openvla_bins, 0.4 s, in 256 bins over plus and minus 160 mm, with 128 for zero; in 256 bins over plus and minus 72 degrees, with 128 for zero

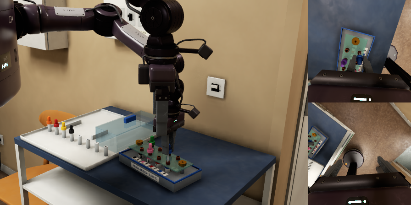R 11 33 746, -2 95 31, 5 31 -95, 110. L 46 153 1162, -2 95 31, -61 24 -75, 20. Base. Camera 620, 2 -95 -31

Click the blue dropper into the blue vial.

128 128 128 128 128 128 255 128 151 136 128 128 128 0 128 128 128
